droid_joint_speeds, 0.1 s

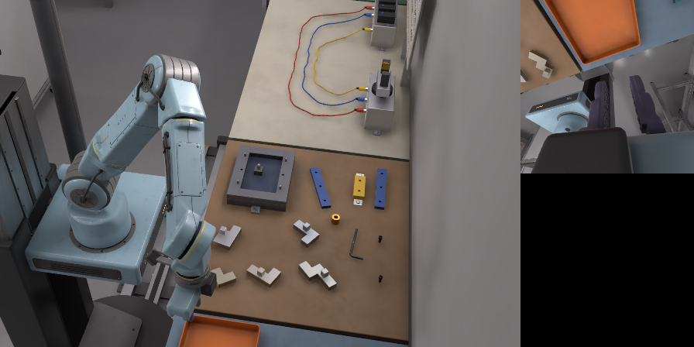R joints -2 31 -64 106 11 74 -87, 387 -317 1071, 0 0 -100, -15 -99 0, 25. Torso joints 530. Base. Camera 611 -1035 2163, -10 71 -70, 99 16 2

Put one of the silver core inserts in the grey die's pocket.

[-0.62, 0.18, -0.03, 0.40, 0.41, -0.34, 0.69, 0.65, -0.012, 0.000, 0.000, 0.00]
